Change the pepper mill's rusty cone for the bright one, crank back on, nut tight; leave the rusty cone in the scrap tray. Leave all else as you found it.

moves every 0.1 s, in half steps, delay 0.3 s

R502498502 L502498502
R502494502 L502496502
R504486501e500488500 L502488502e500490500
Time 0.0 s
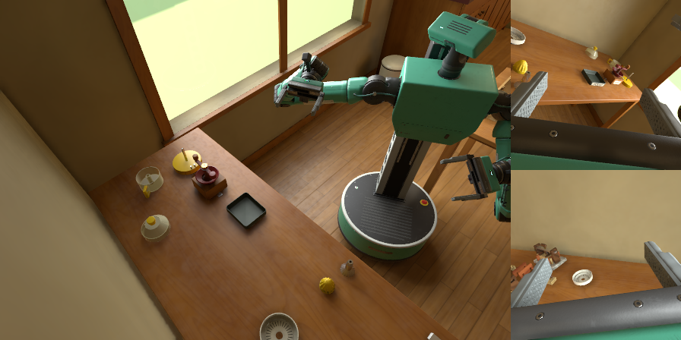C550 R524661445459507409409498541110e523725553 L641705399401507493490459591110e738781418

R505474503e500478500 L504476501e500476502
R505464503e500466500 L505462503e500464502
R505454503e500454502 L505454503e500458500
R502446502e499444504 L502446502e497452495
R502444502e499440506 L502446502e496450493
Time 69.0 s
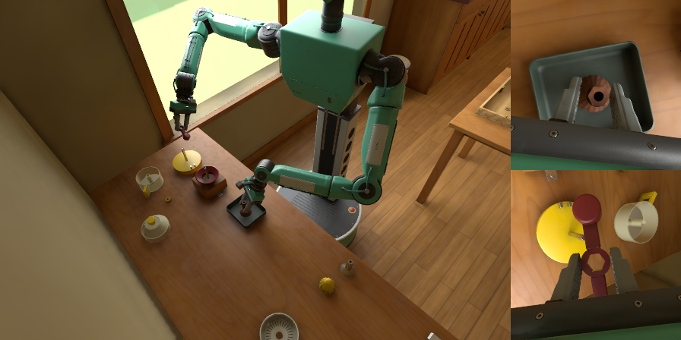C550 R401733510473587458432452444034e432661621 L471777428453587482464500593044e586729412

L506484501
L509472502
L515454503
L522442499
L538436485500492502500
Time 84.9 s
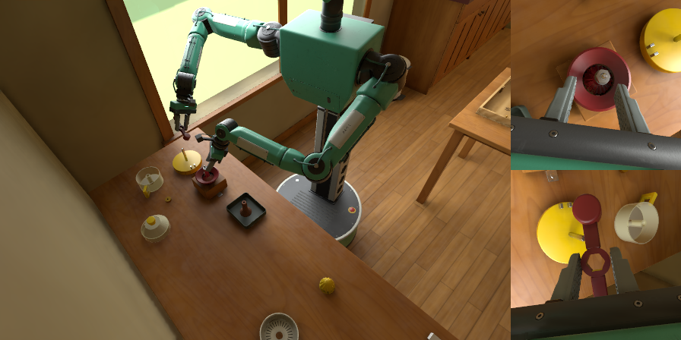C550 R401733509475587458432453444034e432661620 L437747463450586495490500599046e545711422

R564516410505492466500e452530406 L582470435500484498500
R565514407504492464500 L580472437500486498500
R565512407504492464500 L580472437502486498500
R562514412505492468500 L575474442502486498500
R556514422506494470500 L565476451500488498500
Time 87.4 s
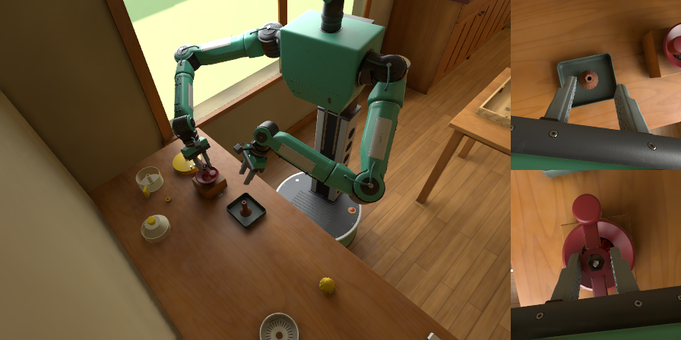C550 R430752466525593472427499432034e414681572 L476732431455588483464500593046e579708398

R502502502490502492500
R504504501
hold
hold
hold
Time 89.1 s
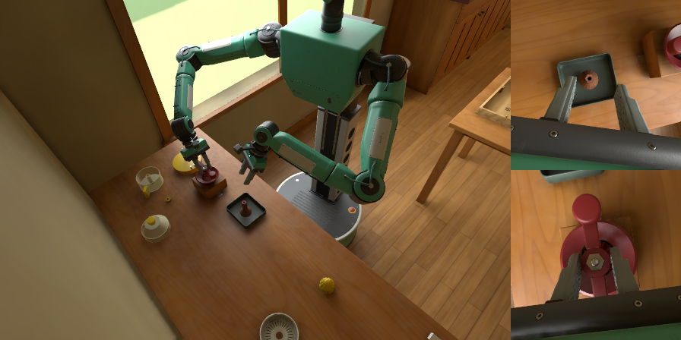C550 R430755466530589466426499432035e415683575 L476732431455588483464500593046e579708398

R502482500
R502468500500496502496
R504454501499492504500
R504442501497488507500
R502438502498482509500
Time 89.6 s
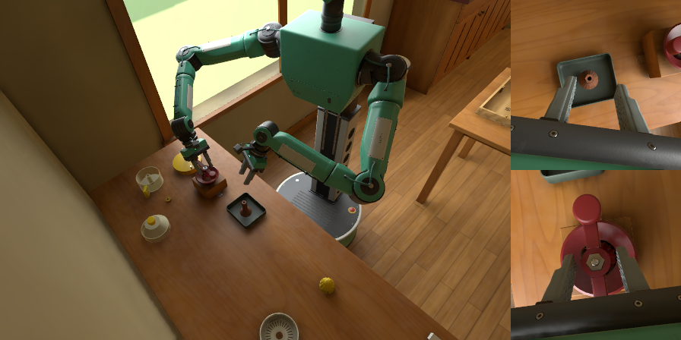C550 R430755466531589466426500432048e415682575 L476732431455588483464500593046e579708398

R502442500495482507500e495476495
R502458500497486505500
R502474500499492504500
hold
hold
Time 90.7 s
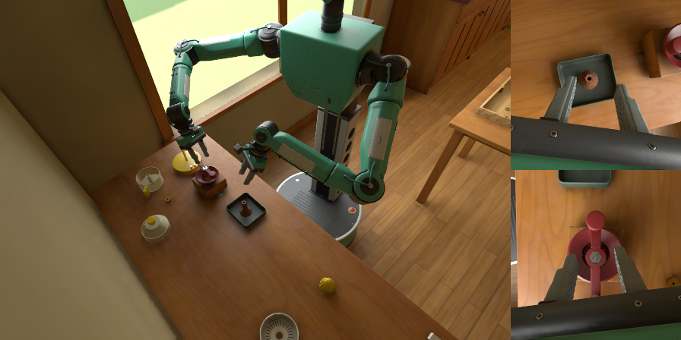C550 R430738466529590468438492422044e414676576 L476732431455588483464500593046e579708398

R466498487494464512500
R468498487494462512500
R468498487495462513500
R466498487495464513500
R466498485495464513500
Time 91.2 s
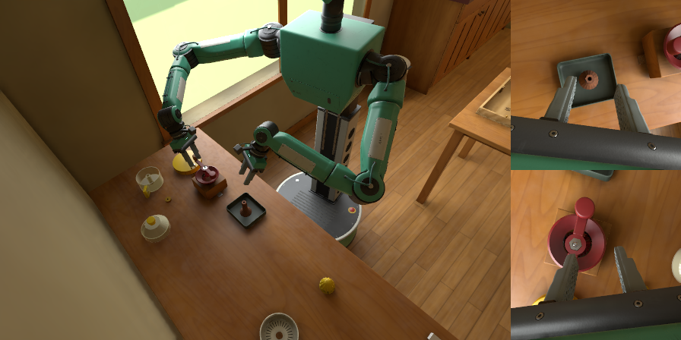C550 R422738463529592473464484408044e414677571 L476732431455588483464500593046e579708398

R466498485494462512500
R468498487494462512500
R468498487495464513500e499494467
R468500487495464513500
R468500487495462513500
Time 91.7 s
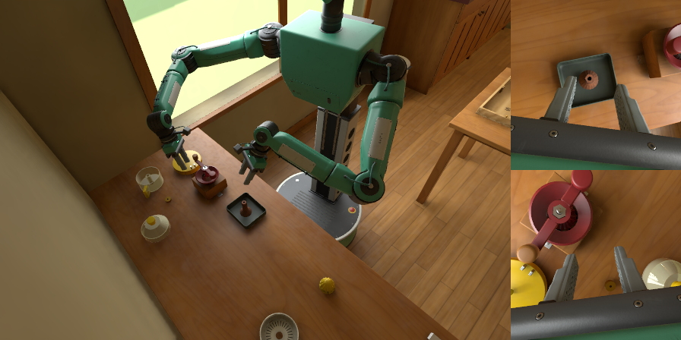C550 R413738459528593478500477403044e413678563 L476732431455588483464500593046e579708398

R471502488495462513500
R471502488495462513500
R473504490494464512500
R473506490494464512500
R475508489495462513500
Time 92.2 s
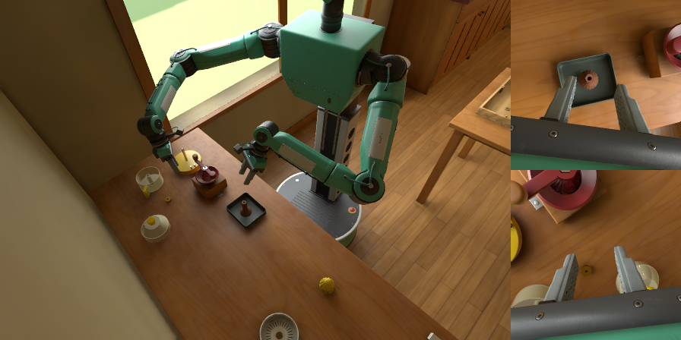C550 R403739456524595482536474410044e413677556 L476732431455588483464500593046e579708398

R477510489495462513500
R479510490494464512500
R480512492494464512500
R480512492495462513500e503500477
R482514492495462513500e503498477
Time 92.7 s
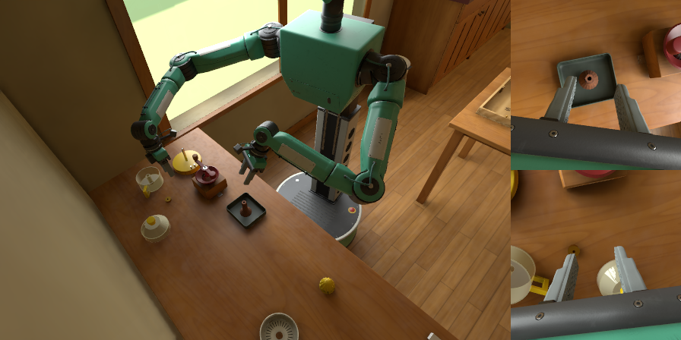C550 R396741452519597484567475430044e414678550 L476732431455588483464500593046e579708398

R484514493496462511500
R488516494497462507500
R489516496499462506500
R489518496501462506500
R491518498501460506500
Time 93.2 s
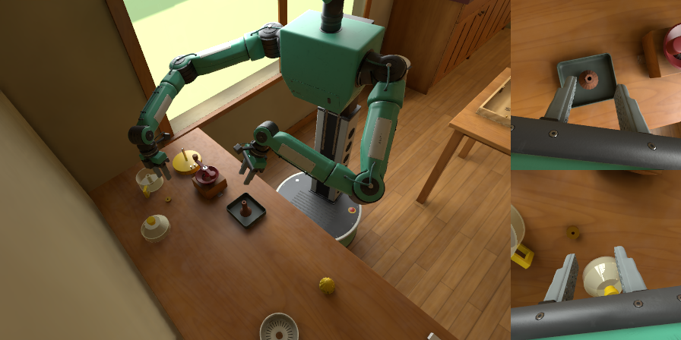C550 R390745450514598485589481458044e414679545 L476732431455588483464500593046e579708398

R491518498501460506500
R493520497500462508500
R494522499500462508500
R494522499501462506500
R496524499501460506500
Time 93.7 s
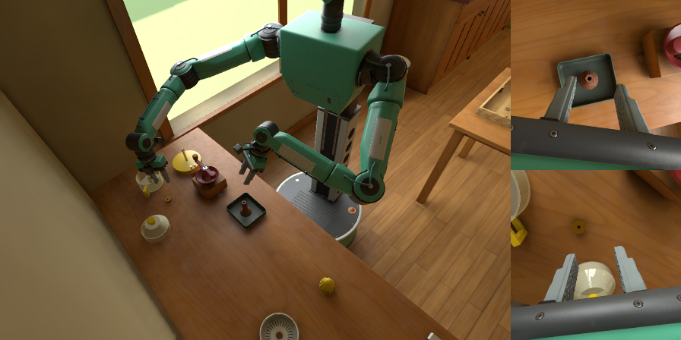C550 R387751449514599490599486492044e416681539 L476732431455588483464500593046e579708398

R498526498501460506500e510504473
R498526500499462506500
R498524500499462506500
R498528502501462506500
R500530500501462506500
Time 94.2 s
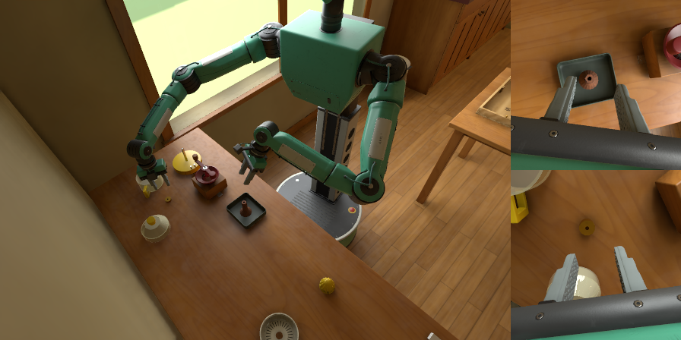C550 R384758448511599495596491528044e418683534 L476732431455588483464500593046e579708398

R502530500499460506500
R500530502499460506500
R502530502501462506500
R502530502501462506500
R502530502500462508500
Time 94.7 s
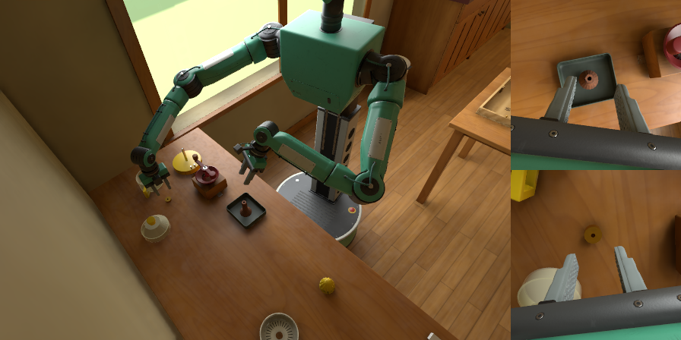C550 R383765448507600498582495557044e420687531 L476732431455588483464500593046e579708398

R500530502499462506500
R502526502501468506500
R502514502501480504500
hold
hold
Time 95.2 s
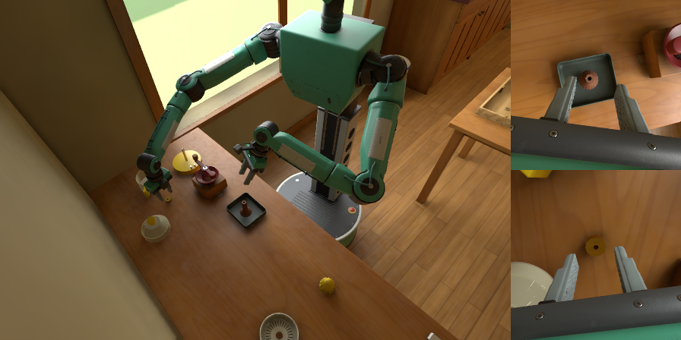C550 R383775448501600500554500584044e422691529 L476732431455588483464500593046e579708398

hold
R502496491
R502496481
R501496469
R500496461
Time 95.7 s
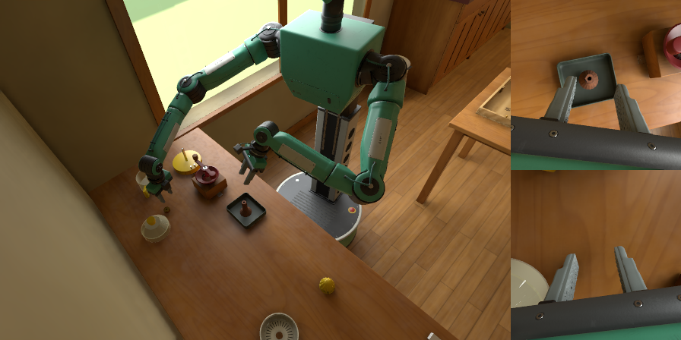C550 R383777449499600500546500589044e422692528 L476732431455588483464500593046e579708398

R500496465
R501496475
hold
hold
hold
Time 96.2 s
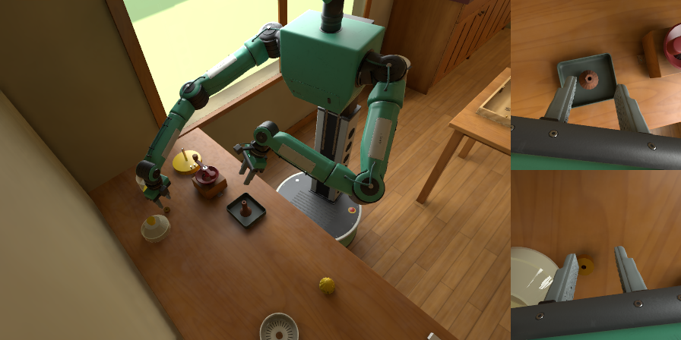C550 R382778440500600500547500589044e427693518 L476732431455588483464500593046e579708398

hold
hold
hold
R508498490
R514500479500502500500
R516512478
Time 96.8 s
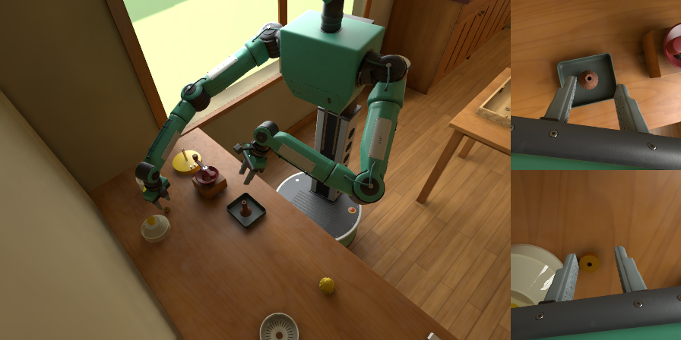C550 R382777439500600500547500588044e428693516 L476732431455588483464500593046e579708398

R513524485500502500500
R508528492
R506522499
R505510503
hold
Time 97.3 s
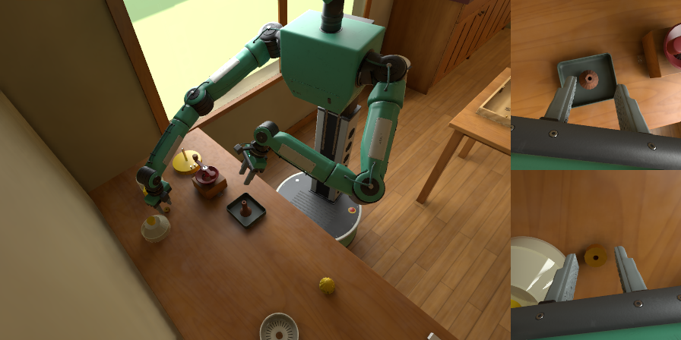C550 R384781435500600500548500588044e433695509 L477732431455588483464500593046e579708399

hold
hold
hold
R505496505
R508494506
hold
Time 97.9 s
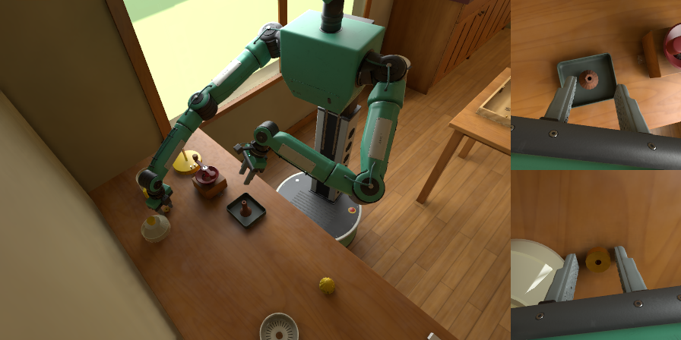C550 R384784434500600500548500588044e436697505 L476732431455588483464500593046e579708398

hold
R505496503
hold
R505496503500500500471
hold
hold
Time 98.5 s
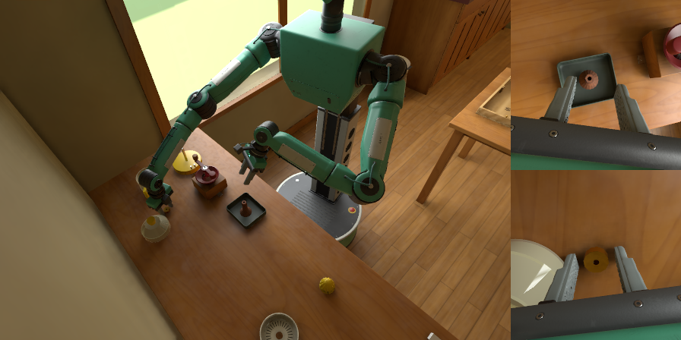C550 R384784435500600500548500588044e435697507 L476732431455588483464500593046e579708399

hold
R505488503500496500500
R505472503500486500500
R505454503500476500500e479470517
R503440505500466500500e474466520
